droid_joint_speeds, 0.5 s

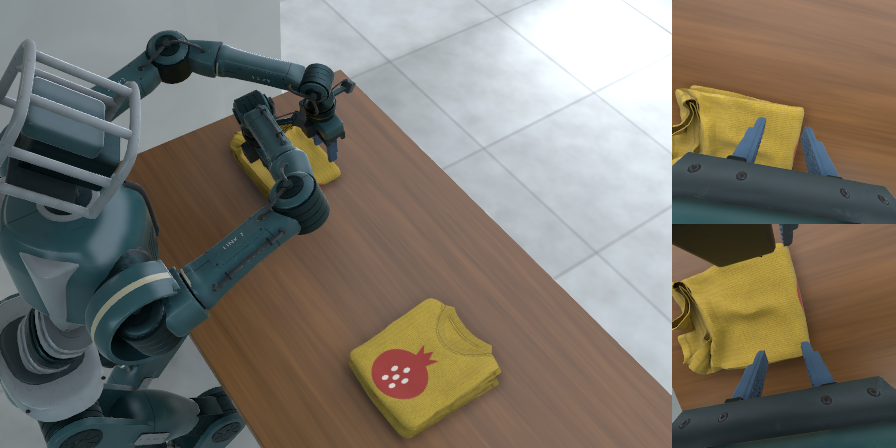R joints 108 1 -104 84 97 -75 84, 468 78 882, 22 3 -98, -4 -100 -4, 46. L joints 103 11 -106 60 -79 81 46, 600 71 882, 14 2 -99, -3 -100 -3, 48. Torso joints 267. Base. Camera -117 -928 2132, 38 50 -78, 82 -57 4

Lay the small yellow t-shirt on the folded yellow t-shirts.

[0.01, 0.06, -0.07, 0.08, 0.00, 0.02, 0.01, 0.59, -0.05, -0.08, 0.01, -0.07, 0.01, -0.05, 0.03, 0.58, 0.000, 0.000, 0.000, 0.000]
